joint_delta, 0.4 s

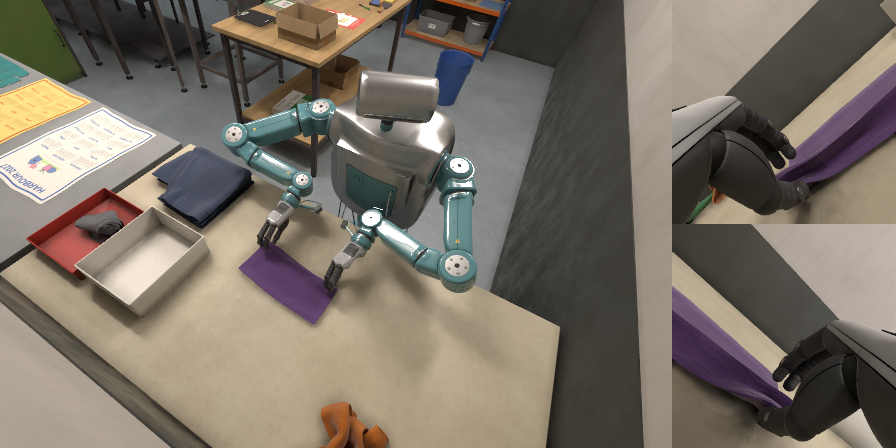R joints 90 48 -103 141 -8 -94 99, 526 -158 835, 57 -1 -82, 82 -1 57, 30, tips 15 24 124, 21 69 125, 4 69 125. L joints 95 30 -107 134 -2 -102 105, 529 83 834, 57 -1 -82, -82 0 -57, 26, tips 15 -26 124, 21 -67 125, 4 -67 125. Torso joints 156. Base. Camera 923 282 1684, -55 -29 -79, -54 84 7

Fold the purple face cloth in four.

R580509585496790533452510t500494500i500506500m500507500 L543520610495751548444511t500507500i500493500m500493500 B500500500
